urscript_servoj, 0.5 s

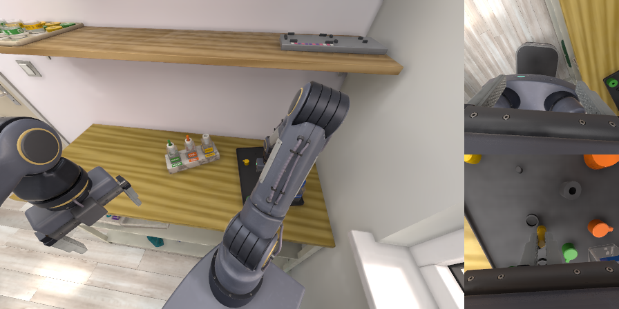R joints 93 17 24 114 -25 33 4, 162 -542 52, 0 0 -100, -83 -56 0, 11. L joints -58 19 -7 89 -10 89 53, 308 -25 369, 0 0 -100, 0 -100 0, 110. Torso joints 557. Base. Head -54 47. Camera 18 -66 729, 40 -55 -74, -81 -59 0
servoj([1.6188, 0.2998, 0.4197, 1.9938, -0.4378, 0.5792, 0.0691]) # right
rq_move(230) # right
servoj([-1.0173, 0.3287, -0.1298, 1.5448, -0.1757, 1.5467, 0.9174]) # left
rq_move(0) # left
set_torso([0.557])
set_base([0.000, 0.000, 0.0000])
set_head([-0.9411, 0.8267])

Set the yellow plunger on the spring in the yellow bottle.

servoj([1.4988, 0.2009, 0.4754, 1.9051, -0.3812, 0.7845, 0.1615]) # right
rq_move(237) # right
servoj([-1.0175, 0.3300, -0.1297, 1.5437, -0.1756, 1.5470, 0.9178]) # left
set_base([0.000, 0.000, 0.0005])
set_head([-0.9390, 0.8267])
